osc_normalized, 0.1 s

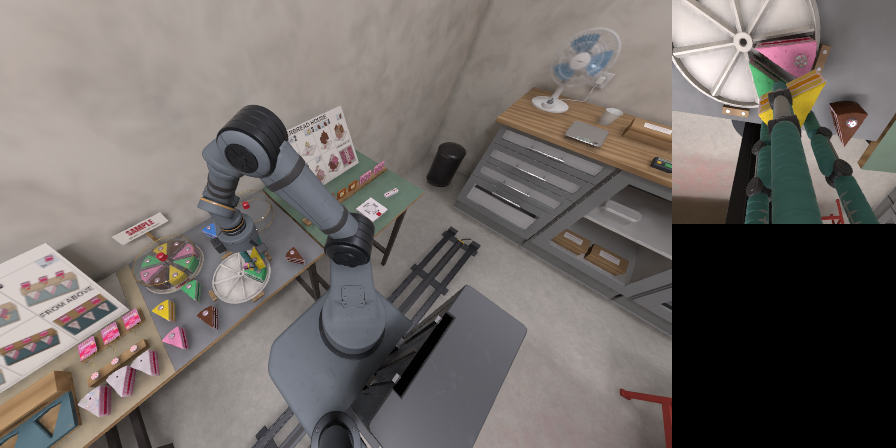R 447 63 106, 0 0 -100, 83 -56 0, 39. Base. Camera -7 117 799, 43 -42 -80, -70 -72 0

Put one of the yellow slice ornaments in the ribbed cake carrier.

[-0.041, 0.117, -0.029, 0.003, 0.001, 0.255, 0.52, 0.000, 0.000, 0.000]
